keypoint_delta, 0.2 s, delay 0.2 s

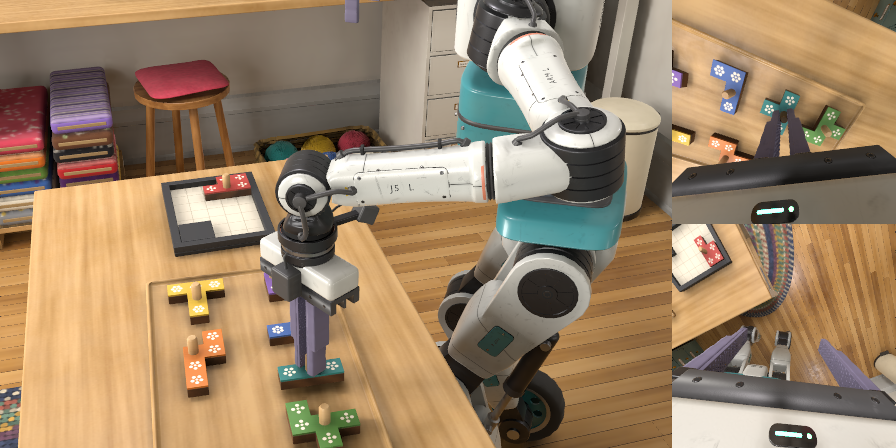R 50 477 1538, 0 100 0, 32 0 95, 128. L -34 719 828, 0 100 0, 68 0 -73, 13. Base. Camera 767, 0 53 85, 100 0 0

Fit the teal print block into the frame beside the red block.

R500500500 L489453524493501512508501490 B500500500
